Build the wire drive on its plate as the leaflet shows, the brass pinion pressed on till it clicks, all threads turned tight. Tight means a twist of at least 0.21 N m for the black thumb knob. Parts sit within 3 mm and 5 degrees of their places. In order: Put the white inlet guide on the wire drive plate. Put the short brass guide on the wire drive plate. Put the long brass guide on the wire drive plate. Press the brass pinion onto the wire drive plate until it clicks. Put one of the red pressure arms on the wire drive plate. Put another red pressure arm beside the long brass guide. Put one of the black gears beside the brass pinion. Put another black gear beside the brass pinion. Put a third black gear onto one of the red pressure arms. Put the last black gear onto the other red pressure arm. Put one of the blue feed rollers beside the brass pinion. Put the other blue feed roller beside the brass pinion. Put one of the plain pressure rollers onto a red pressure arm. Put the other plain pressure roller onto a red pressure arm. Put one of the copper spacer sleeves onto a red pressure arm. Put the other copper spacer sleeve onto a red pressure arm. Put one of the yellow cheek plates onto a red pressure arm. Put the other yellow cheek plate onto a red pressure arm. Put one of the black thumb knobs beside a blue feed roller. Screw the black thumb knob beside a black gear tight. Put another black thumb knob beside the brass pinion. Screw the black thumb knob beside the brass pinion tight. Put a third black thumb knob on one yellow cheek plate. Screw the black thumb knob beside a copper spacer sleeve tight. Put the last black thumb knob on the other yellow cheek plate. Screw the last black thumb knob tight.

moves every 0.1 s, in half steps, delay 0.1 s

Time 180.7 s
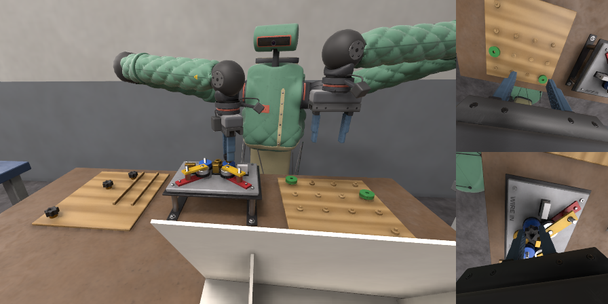C522 R501563394501600499509499400027e406499479 L566548386500600500400500509060e685485431

R497498503501610497500
R497498503501612497500e510480498
R497498503501616497500
R497498503501618497500e514478497
R498498505501616497500
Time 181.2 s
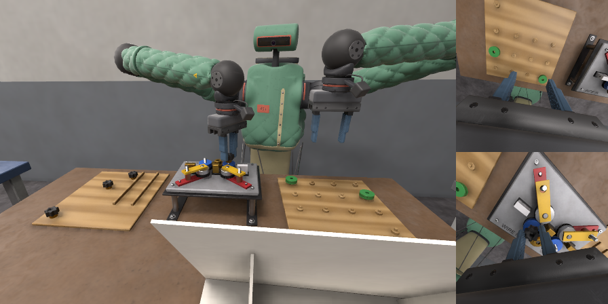C522 R501563394501600498419500441027e408491481 L566548386500600500400500509060e685485431

R498498505503616497500e516476496
R498498505503616497500
R498498505503616497500e517476495
R498498505503618497500
R498498505501614497500e518474497
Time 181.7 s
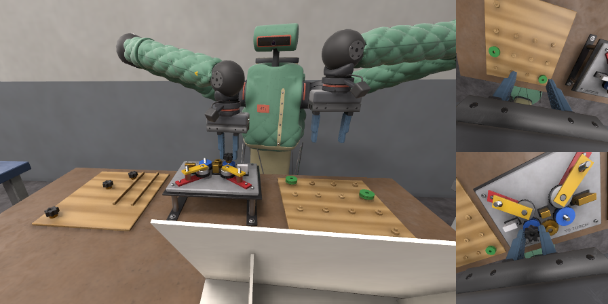C522 R500563394500600498410501543027e411483482 L566548386500600500400500509060e685485431

R498498505500616496500e521470498
R500498504500614496500
R498498505500616496500e523472498
R500498504500614496500
R500498504501618497500e530466499
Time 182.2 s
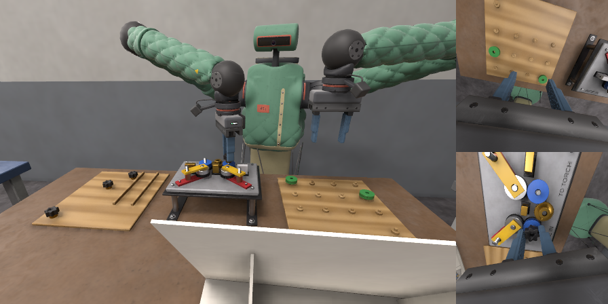C522 R500563394501600499482501598027e415474484 L566548386500600500400500509060e685485431

R497498503501596497500
R497498503499552498500
R497498503500516500500
hold
hold
